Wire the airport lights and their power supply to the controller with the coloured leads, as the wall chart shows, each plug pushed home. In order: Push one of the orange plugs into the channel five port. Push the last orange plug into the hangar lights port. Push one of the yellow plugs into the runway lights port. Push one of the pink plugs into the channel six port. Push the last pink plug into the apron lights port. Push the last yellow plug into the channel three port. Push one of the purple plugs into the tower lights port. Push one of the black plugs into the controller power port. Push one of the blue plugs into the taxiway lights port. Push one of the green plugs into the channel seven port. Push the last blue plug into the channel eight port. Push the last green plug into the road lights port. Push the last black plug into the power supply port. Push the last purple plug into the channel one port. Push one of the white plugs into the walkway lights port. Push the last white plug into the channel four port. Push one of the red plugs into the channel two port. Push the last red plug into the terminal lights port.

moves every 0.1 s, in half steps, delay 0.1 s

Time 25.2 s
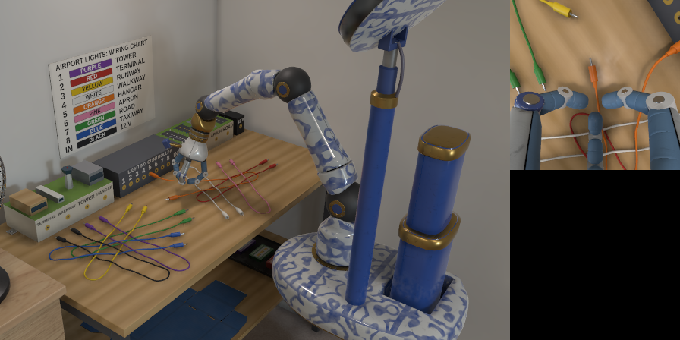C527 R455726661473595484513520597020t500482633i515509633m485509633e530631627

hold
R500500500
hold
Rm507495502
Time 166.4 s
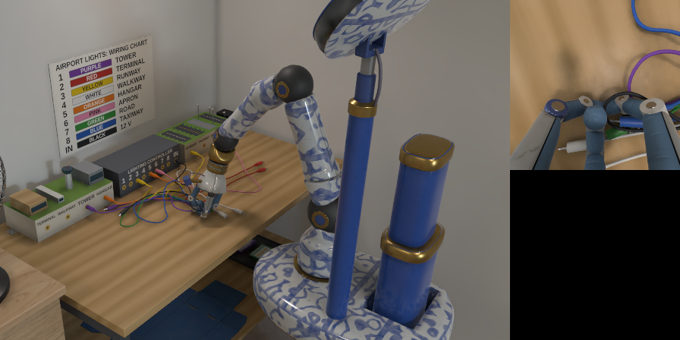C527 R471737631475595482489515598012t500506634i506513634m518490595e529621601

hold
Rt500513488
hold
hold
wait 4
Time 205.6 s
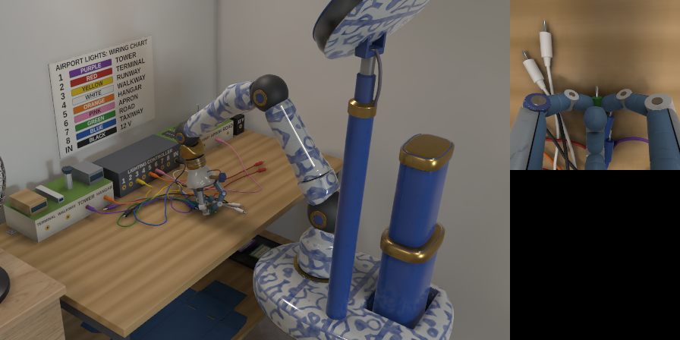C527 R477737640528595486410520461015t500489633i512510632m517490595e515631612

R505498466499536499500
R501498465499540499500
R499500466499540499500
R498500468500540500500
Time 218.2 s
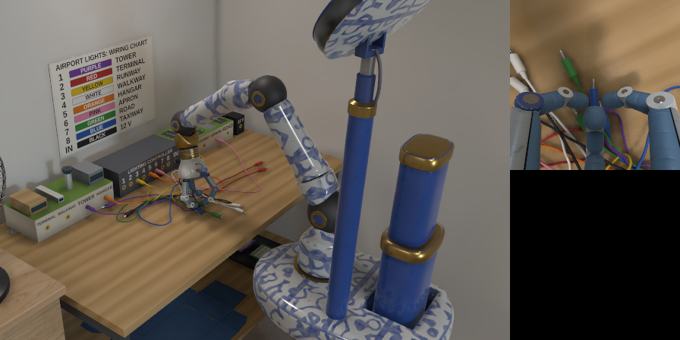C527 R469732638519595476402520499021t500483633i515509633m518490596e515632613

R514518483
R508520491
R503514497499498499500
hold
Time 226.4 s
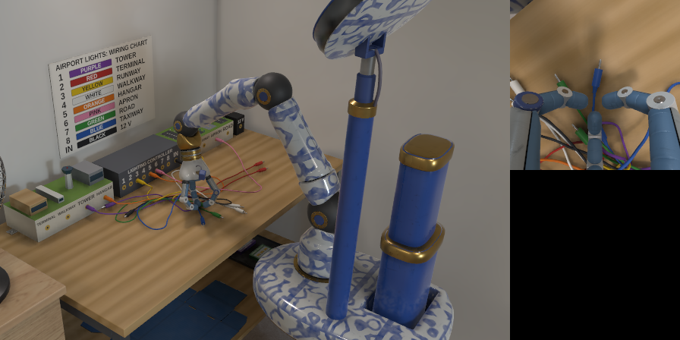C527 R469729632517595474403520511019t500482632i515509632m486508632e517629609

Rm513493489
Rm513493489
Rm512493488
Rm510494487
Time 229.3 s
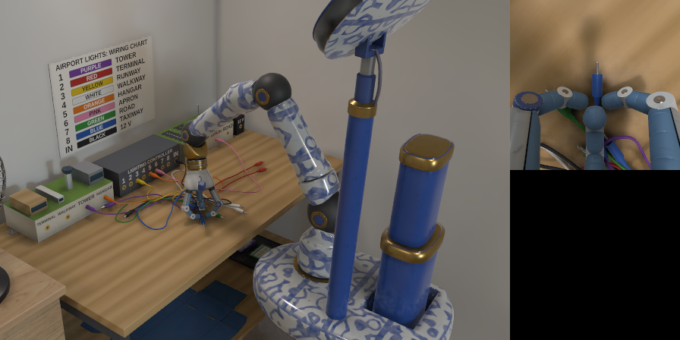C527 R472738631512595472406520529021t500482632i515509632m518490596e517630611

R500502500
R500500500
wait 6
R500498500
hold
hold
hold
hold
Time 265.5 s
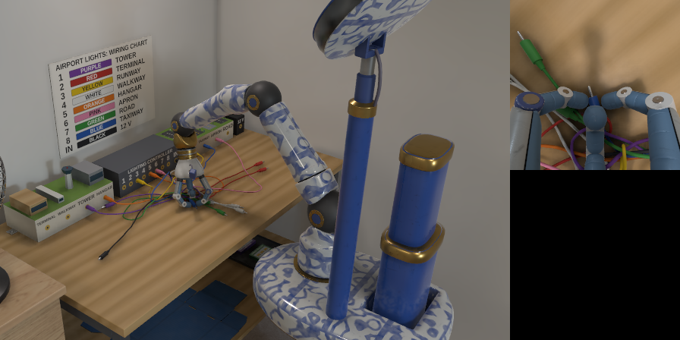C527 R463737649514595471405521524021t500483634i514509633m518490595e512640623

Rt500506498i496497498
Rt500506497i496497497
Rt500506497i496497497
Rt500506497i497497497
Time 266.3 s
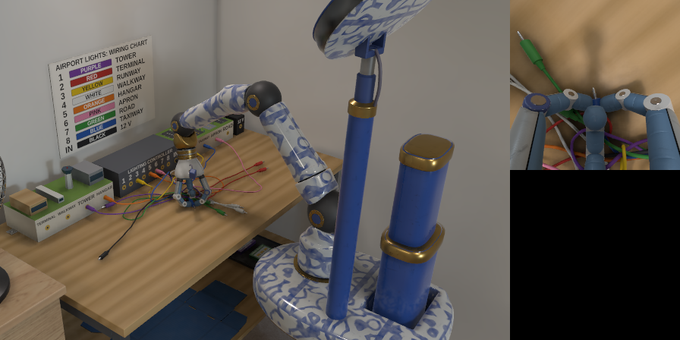C527 R463737649514595471405521524016t500488634i512509632m518490595e512640623

R505494483
R512492473500498500500
R518494467500494500500
R523498464500492500500
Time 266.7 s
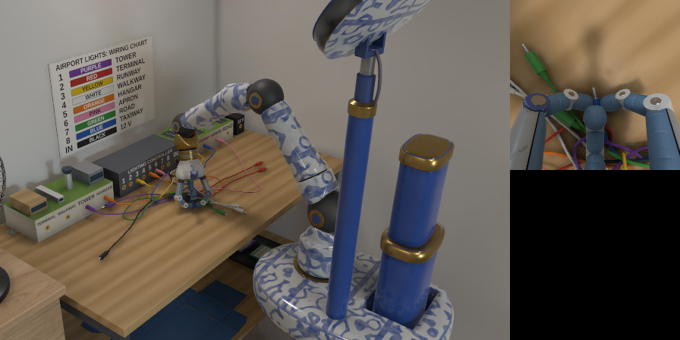C527 R465736645514595472405521523016t500488634i512509633m518490595e513637621

R526498464500490500500
R528498466500490500500
R528500466500490500500
R524500470500492500500
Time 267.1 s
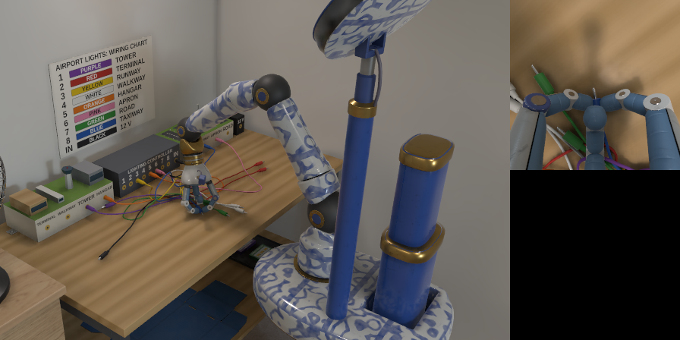C527 R470736637515595473403520516015t500489634i512509633m518490595e517633617

R521500473499492499500
R515500479499494499500
R511500483500496500500
R507500490500498500500
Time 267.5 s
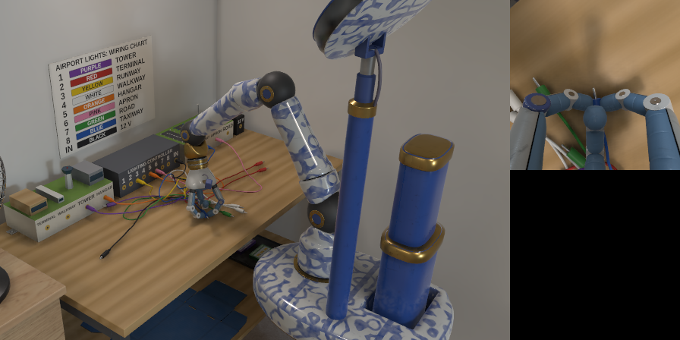C527 R474736632517595474403520512015t500489634i512509633m518490595e520630614

R504500496
hold
hold
hold
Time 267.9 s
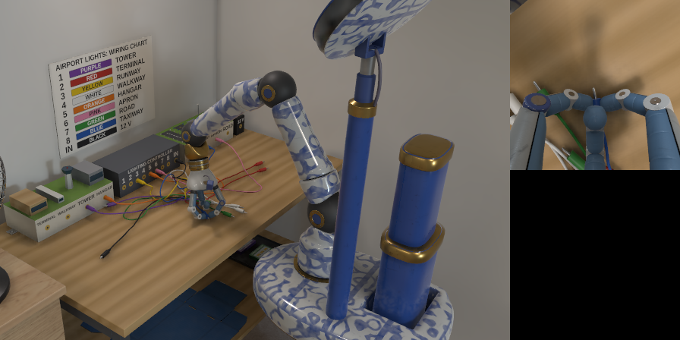C527 R475737631517595474403520511015t500489634i512509633m518490595e520629613

R500500492500504500500
R500500480500508500500
R498500470500510500500
R497500463500514500500
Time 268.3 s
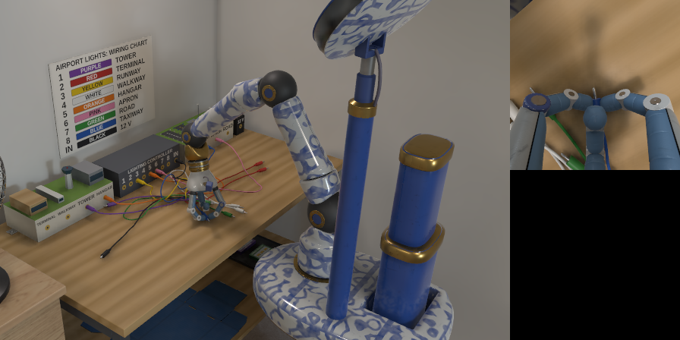C527 R475737628516595473403520514015t500489634i512509633m518490595e521628612

R496500458499516501500
R498502456499516501500
R498502462500516500500
R498502468500514500500
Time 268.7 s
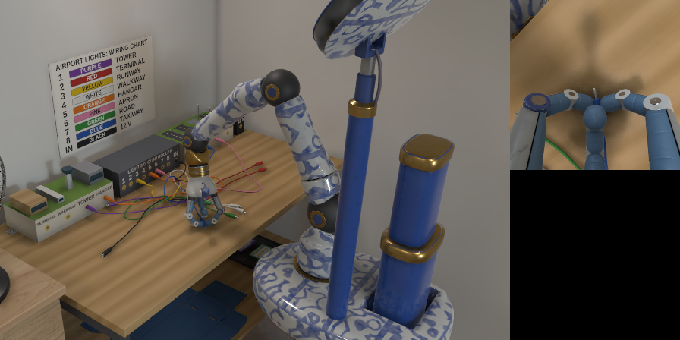C527 R474737620512595471405520525015t500489634i512509633m518490595e522626609

R500500472500510500500
R498498479500508500500
R498500487
hold
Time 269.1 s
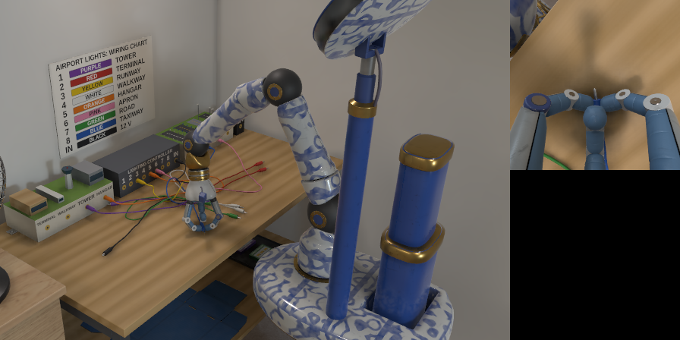C527 R473737615510595471407520532015t500489633i512509633m518490595e523625606

R501500499
hold
hold
hold
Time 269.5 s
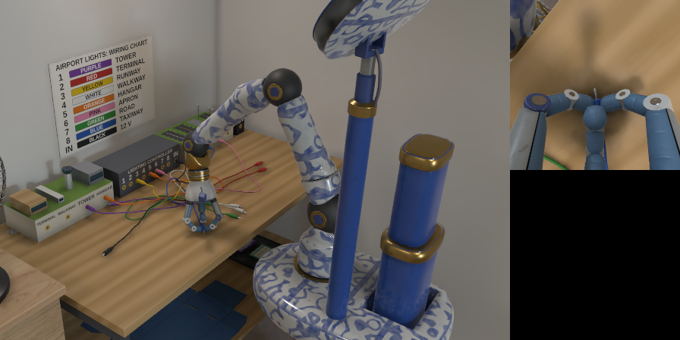C527 R474737615510595471408520532015t500489633i512509633m518490595e523625606

hold
R499500504
R496500510
R495500514
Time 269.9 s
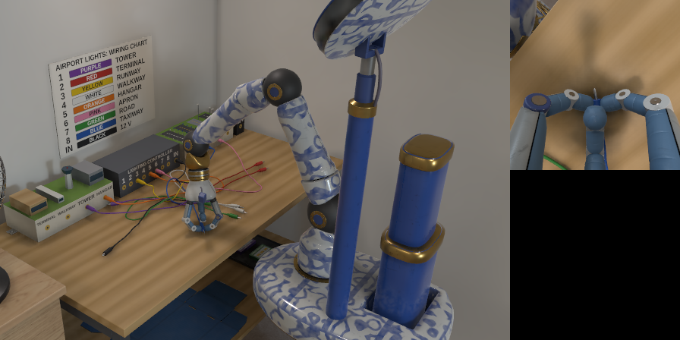C527 R473737615510595471407520532015t500489633i512509633m518490595e523625606

R496502513
R497502509
R499500504
hold
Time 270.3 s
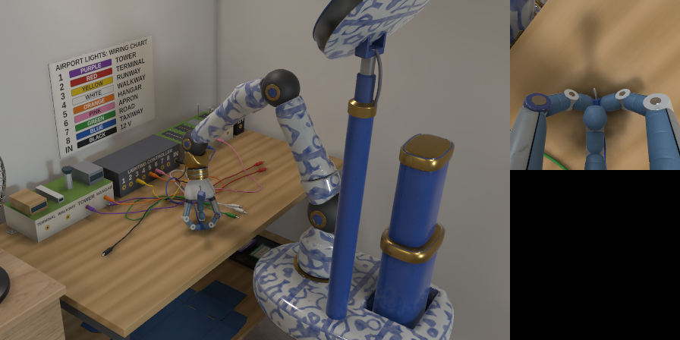C527 R472737617511595471407520532015t500489634i512509633m518490595e522626608

hold
hold
Rt500502499i498497499
R501496501t500499500i499500500
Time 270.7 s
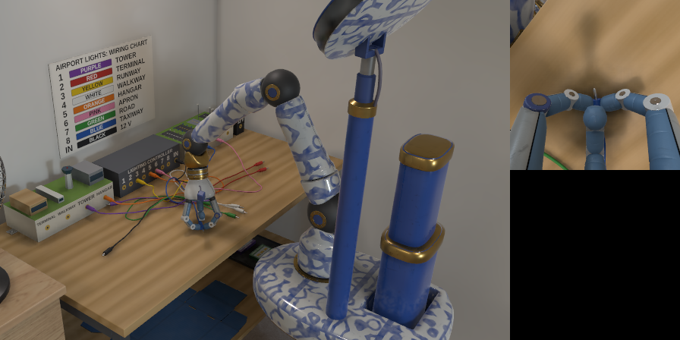C527 R472737617510595471407520532015t500489634i512509633m518490595e522626608

R503476508500492500500i501500500m499500500
R503456520500480500500t500498500i502501500m498501501
R504448545501456501500t500498499i503501499
R504452571504434501500t500497500i503501500m496502504
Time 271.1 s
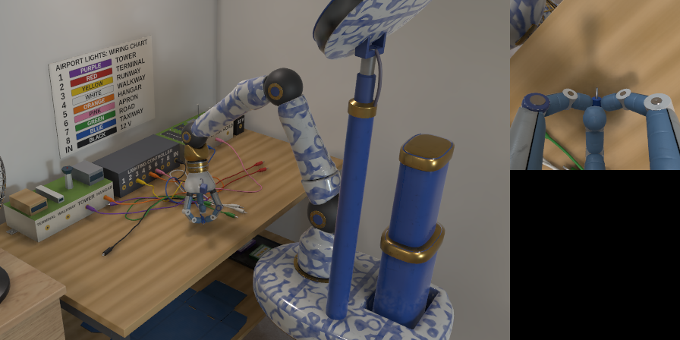C527 R473731620513595472405520523016t500487634i513510633m517490596e524625607

R497466592503422500500t500495500i506502500m486508520
R489480601500422500500t500496499i504500500m481511525
R485494596499432499500i501499500m478513527
R483500584500444497500i498498500m482511516
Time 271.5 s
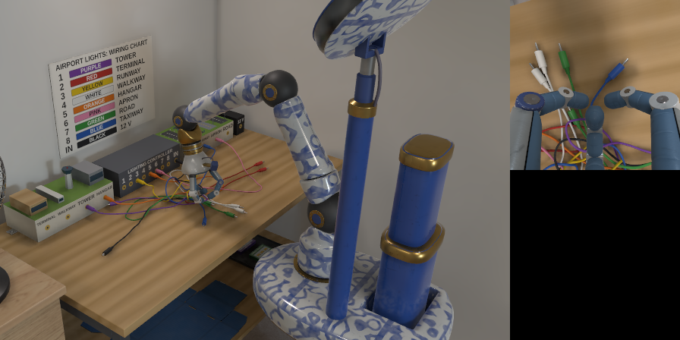C527 R472725640524595483406519471013t500483633i518511633m504497615e521628612

R483504567501458499500m486509513
R485506553501470499500m491506508
R492504528501482499500m494503505
R496502510
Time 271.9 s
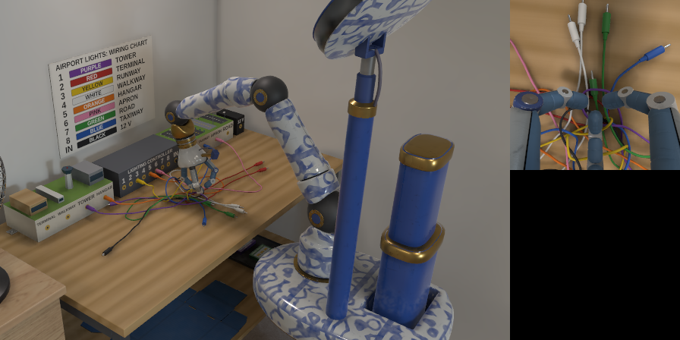C527 R470725653530595490418520447018t500482632i515509633m487508631e516635620

Rm498501501
hold
Rm508496502
Rm509494498
Rm513493490
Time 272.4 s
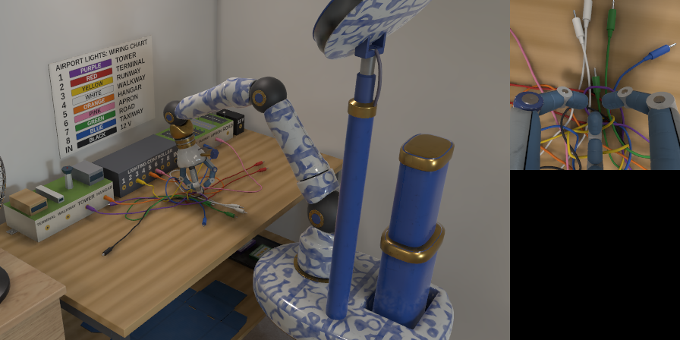C527 R469726653530595491419520446019t500482632i515509633m486508633e515635620

Rm513493489
Rm512493488
Rm510494487
Rm509494487
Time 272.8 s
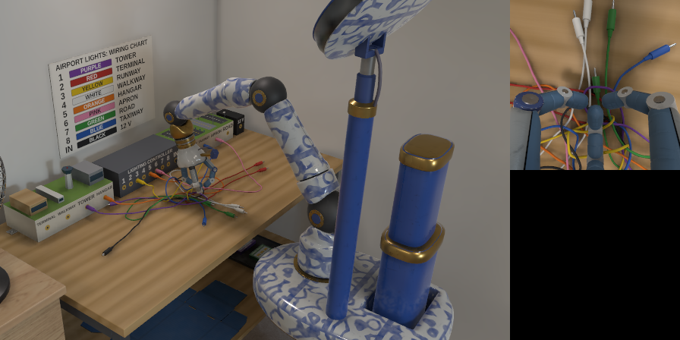C527 R469726653530595491419520446009t500482632i515509633m501500623e515635620

Rm509495486
Rm507496486
Rm507496487
Rm506496488
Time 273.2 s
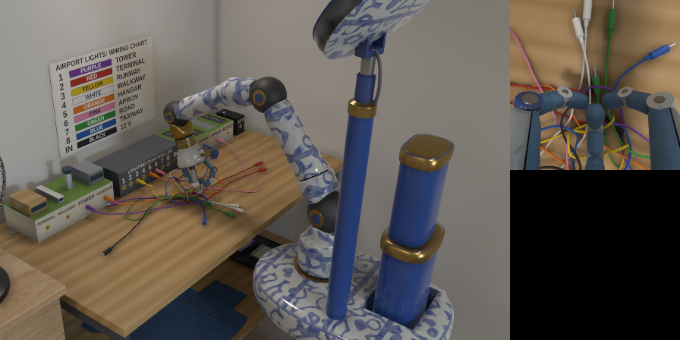C527 R469726653530595491419520446017t500482632i515509633m512493607e515635620

hold
hold
R514502488500502500500
R528506477500506500500
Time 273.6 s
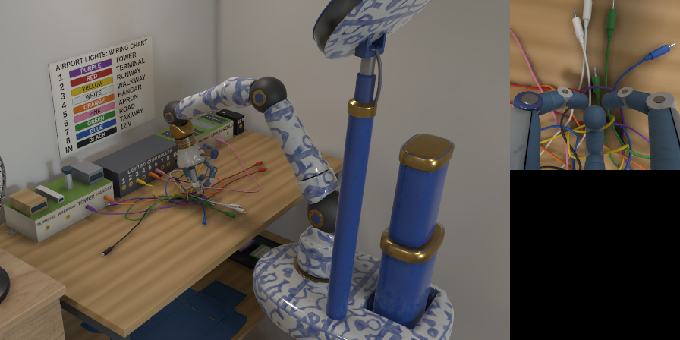C527 R469726653530595491419520446021t500482632i515509633m517490596e515635620

R540506467500510500500
R545510462500512500500
R545510462500510500500
R542508465499510499500
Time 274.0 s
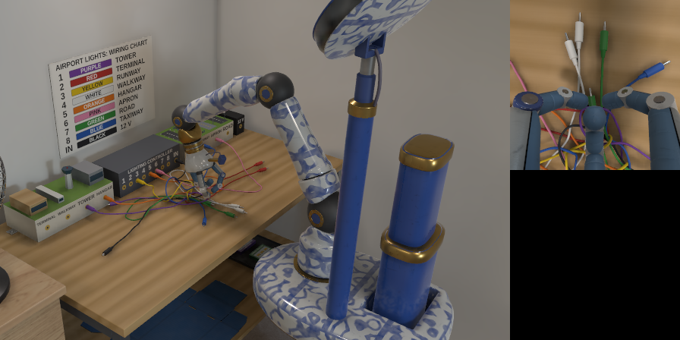C527 R476727647529595489415520451022t500482632i515509633m518490596e520630616

R535506473499508499500
R527504478500506500500
R515502487500504500500
hold
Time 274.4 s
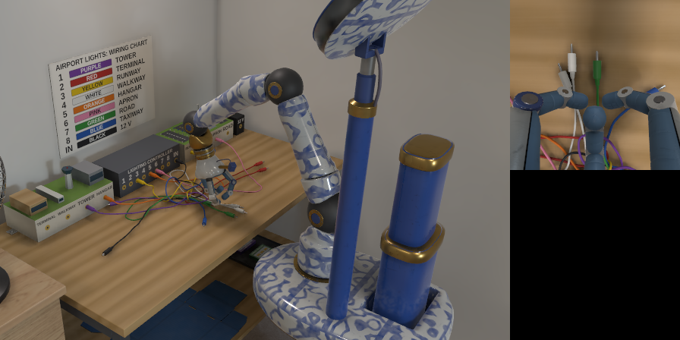C527 R484729641528595488413520456022t500482632i515509633m518490596e525626612

hold
hold
R506508497500498500500
R511518494500496500500
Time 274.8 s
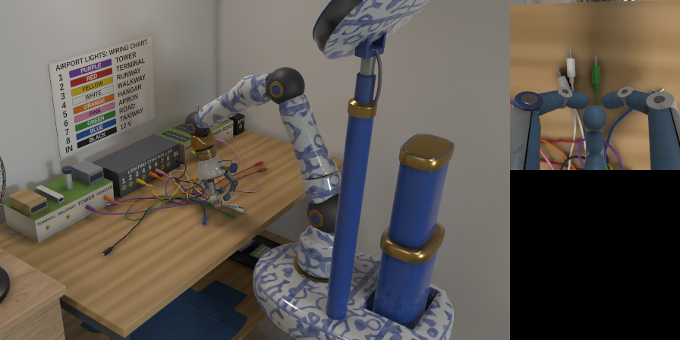C527 R485729640528595487412520456022t500482632i515509633m518490596e525626612

R511524494500494500500
R510524496
R506522497
R504518499
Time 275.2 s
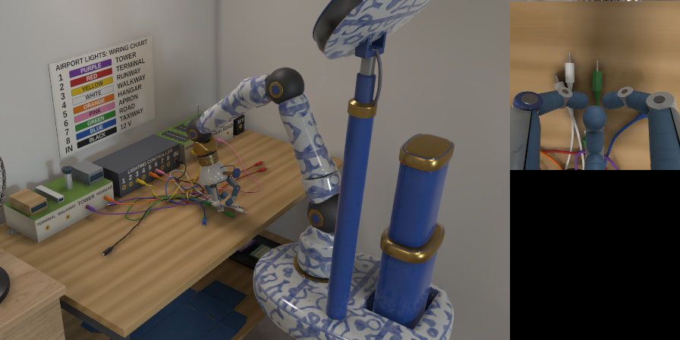C527 R487733639529595488414520454022t500482632i515509633m518490596e525626612

R500512500
R500504500
hold
hold
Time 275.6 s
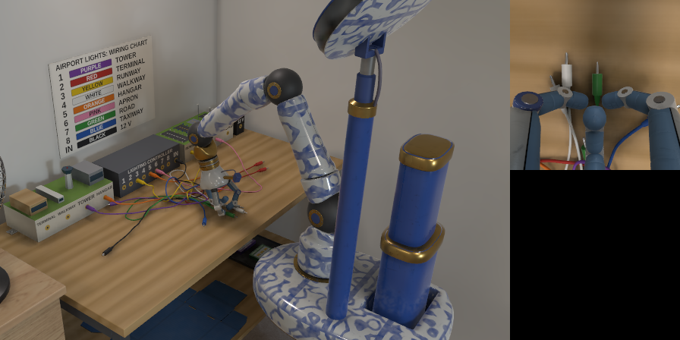C527 R487736639529595488414520454022t500482632i515509633m518490596e524627613

R500500500
R500504500
hold
R500504500
hold
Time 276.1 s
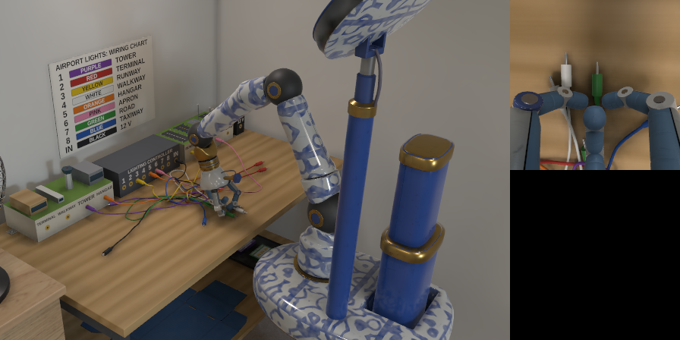C527 R487737639529595488414520454022t500482632i515509633m518490596e524627613

R500504500
hold
R500504500
hold
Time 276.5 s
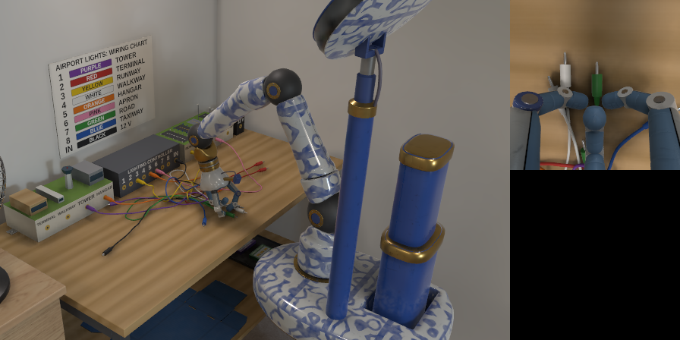C527 R487737639529595488414520454022t500482632i515509633m518490596e524627613

R500504500
hold
R500500500
hold
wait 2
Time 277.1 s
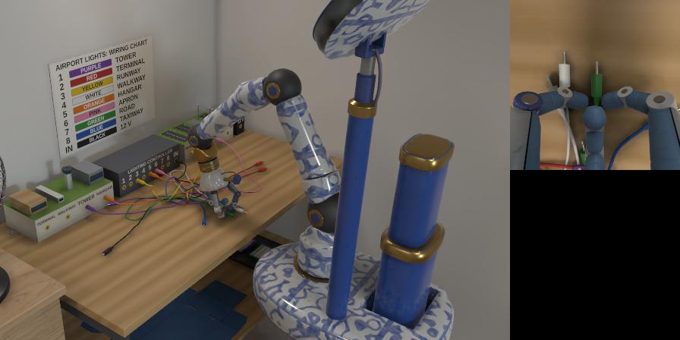C527 R487738639529595488414520454021t500482632i515509633m518490596e523628614

hold
hold
hold
R500498500
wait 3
Rt500502502i498499500
Ri496498498
Rt500505499
Rt500506498i496498498
Rt500506497i497498498
